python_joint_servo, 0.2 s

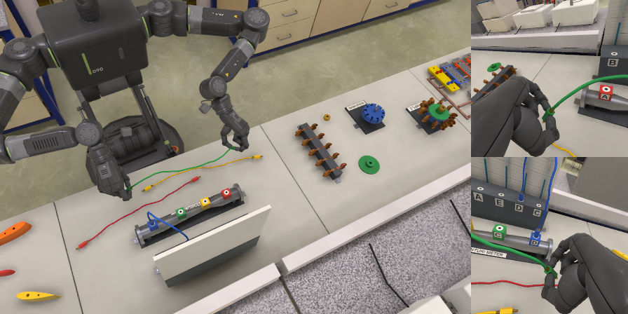R joints 92 44 -88 122 -139 81 -73, 520 -110 120, 16 28 -95, 94 -33 6, 2, tips 15 34 106, 19 58 108, 6 45 62, -10 43 55, -22 42 50. L joints 97 63 -97 124 36 -73 117, 539 253 119, 33 -27 -90, -78 -61 -10, 2, tips 18 -35 106, 18 -59 107, 6 -45 62, -10 -43 55, -22 -42 51. Torso joints 185. Base. Camera 1047 -113 1120, -41 31 -86, 50 86 7
right.servo_j([1.611, 0.769, -1.533, 2.138, -2.421, 1.406, -1.279])
right.gripper.move(0.002)
right.move_thumb(0.015, 0.034, 0.106)
right.move_index(0.019, 0.058, 0.108)
right.move_middle(0.006, 0.045, 0.062)
right.move_ring(-0.010, 0.043, 0.055)
right.move_little(-0.022, 0.042, 0.050)
left.servo_j([1.697, 1.103, -1.687, 2.167, 0.624, -1.272, 2.044])
left.gripper.move(0.002)
left.move_thumb(0.018, -0.035, 0.106)
left.move_index(0.018, -0.059, 0.107)
left.move_middle(0.006, -0.045, 0.062)
left.move_ring(-0.010, -0.043, 0.055)
left.move_little(-0.022, -0.042, 0.051)
torso.move(0.185)
base.move(0.000, 0.000, 0.000)

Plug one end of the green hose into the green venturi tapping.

right.servo_j([1.551, 0.890, -1.489, 2.142, -2.454, 1.224, -1.247])
right.gripper.move(0.000)
right.move_thumb(0.015, 0.041, 0.102)
right.move_index(0.020, 0.049, 0.104)
right.move_middle(0.006, 0.045, 0.063)
right.move_ring(-0.010, 0.042, 0.055)
left.servo_j([1.621, 1.062, -1.647, 2.175, 0.499, -1.230, 2.248])
left.gripper.move(0.000)
left.move_thumb(0.019, -0.042, 0.103)
left.move_index(0.019, -0.053, 0.105)
left.move_ring(-0.010, -0.044, 0.055)
